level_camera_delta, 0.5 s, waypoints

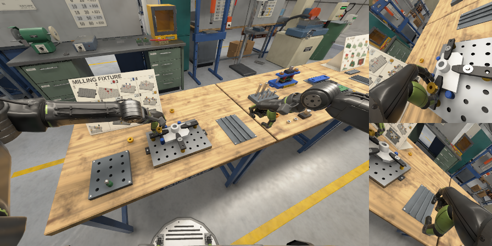R 323 403 393, 0 100 0, -43 0 90, 21, tips 16 21 106, 17 72 108, 6 44 74, -10 40 66, -21 39 60. L -126 475 411, -1 100 -1, -37 -1 -93, 34, tips 15 -22 124, 24 -71 125, 6 -72 125, -10 -40 66, -21 -39 59. Base. Head -1 46. Camera 569, 0 72 69, 100 0 0

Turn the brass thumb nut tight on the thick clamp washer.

R500500500500500500499t500500501m500500500l500500500 L502500502501387501499t500500500i500500500m500500500r500500501l500500500 B500500500
